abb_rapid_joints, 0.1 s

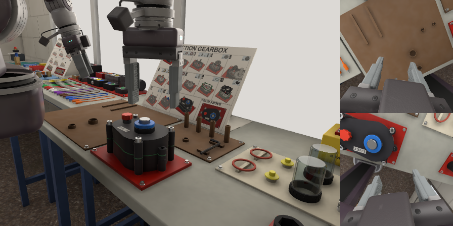R joints 21 -7 28 128 0 31 -50, 287 -277 1061, 1 -1 -100, 49 -87 1, 70. L joints 9 -7 39 117 36 21 -78, 374 192 1047, 25 -17 -95, -59 -80 -1, 57. Torso joints 781. Base. Camera 13 -607 1168, 66 69 -30, 73 -69 3
T_ROB_R: MoveAbsJ [21.1,-7.0,27.9,127.6,-0.5,30.9,-50.1], vmax, fine, tool0;
T_ROB_R: g_MoveTo 69.7;
T_ROB_L: MoveAbsJ [9.1,-6.7,39.1,117.4,35.6,21.2,-78.0], vmax, fine, tool0;
T_ROB_L: g_MoveTo 56.7;
Set_torso [780.6];
Set_base [0.0,0.0,0.0];

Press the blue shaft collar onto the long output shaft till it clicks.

Stop;
